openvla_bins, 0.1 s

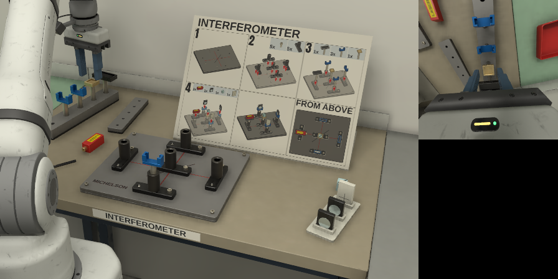R -306 -172 1419, -1 87 50, -87 -26 42, 41. Base. Camera 670, 1 -87 -50

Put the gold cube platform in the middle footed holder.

128 128 128 128 128 128 94 128 128 128
